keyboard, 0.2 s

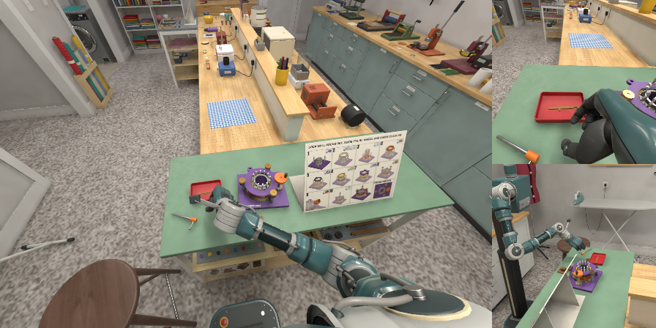R -139 628 331, -52 85 9, 18 0 98, 15, tips 15 25 124, 15 67 125, 6 44 74, -10 40 66, -21 39 59. Base. Head -10 50. Camera 729, 0 77 64, 100 0 0

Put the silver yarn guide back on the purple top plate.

> a38 f22 s13 i1 q1 j4 z2 thumb 0 -5 1 index 0 5 1 ring 0 0 2
